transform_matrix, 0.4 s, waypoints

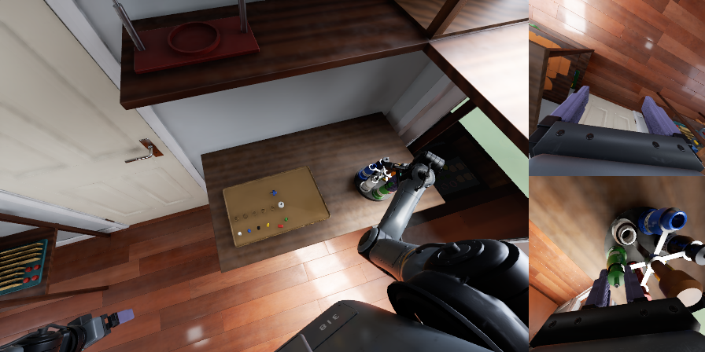R 184 -681 145, 0 0 -100, 74 -67 0, 27. L 301 438 252, 0 0 -100, 0 100 0, 94. Base. Head -31 66. Camera 211 -31 943, 35 -22 -91, -52 -85 0
right matrix: 0.667 0.745 -0.003 0.184 0.745 -0.667 -0.003 -0.681 -0.004 0.000 -1.000 0.145; gripper: 0.027
left matrix: -1.000 0.001 0.000 0.301 0.001 1.000 0.000 0.438 0.000 0.000 -1.000 0.252; gripper: 0.094
base: 0.000 0.000 0.000
head: -0.548 1.144

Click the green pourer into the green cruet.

right matrix: 0.667 0.745 -0.002 0.184 0.745 -0.667 -0.003 -0.681 -0.004 0.000 -1.000 0.143; gripper: 0.039
head: -0.546 1.144
